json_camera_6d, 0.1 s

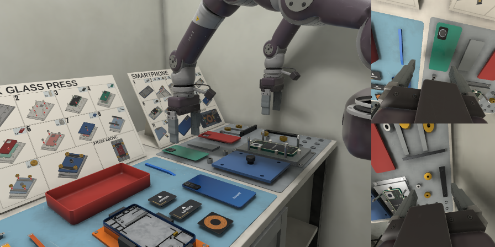R 328 -55 1020, 3 97 25, 66 -21 73, 88. L -1 35 823, 3 97 25, 66 -21 72, 88. Base. Camera 322, -4 -97 -25
{"right": {"position": [0.328, -0.055, 1.020], "rotation": [-0.754, -0.148, 0.639, 0.656, -0.209, 0.725], "gripper": 0.088}, "left": {"position": [-0.001, 0.035, 0.823], "rotation": [-0.753, -0.144, 0.642, 0.657, -0.211, 0.723], "gripper": 0.088}, "base": [0.000, 0.000, 0.000]}

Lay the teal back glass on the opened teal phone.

{"right": {"position": [0.330, -0.057, 1.027], "rotation": [-0.754, -0.147, 0.640, 0.656, -0.215, 0.724], "gripper": 0.088}, "left": {"position": [-0.002, 0.048, 0.854], "rotation": [-0.753, -0.154, 0.640, 0.658, -0.217, 0.721], "gripper": 0.088}, "base": [0.000, 0.000, 0.000]}
